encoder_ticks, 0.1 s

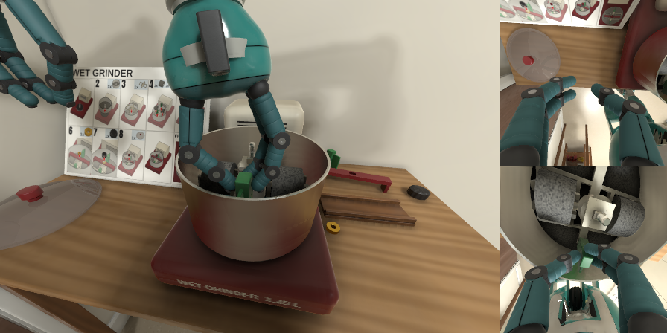R joints 97 30 -74 103 -85 96 -3, 353 1 165, -13 -14 -98, 11 -99 13, 9, tips 0 -13 144, 12 9 145, -12 17 147. L joints 89 75 -63 112 -82 93 -44, 438 243 243, 1 0 -100, -21 -98 0, 22, tips 0 20 146, 12 -19 147, -12 -19 146. Torso joints 466. Base. Head -2 32. Camera 197 -4 276, 85 -4 -53, -4 -100 0
3149,2391,1202,3217,1085,3142,2013,9,0,-13,144,12,9,145,-12,17,147,3065,2898,1327,3323,1117,3105,1549,22,0,20,146,12,-19,147,-12,-19,146,466,0,0,2048,2020,2412

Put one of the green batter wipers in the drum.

3179,2418,1230,3224,1122,3164,2052,27,0,-22,145,12,21,147,-12,24,146,3065,2897,1327,3323,1117,3105,1549,22,0,21,145,12,-19,147,-12,-19,147,466,0,0,2048,2020,2412
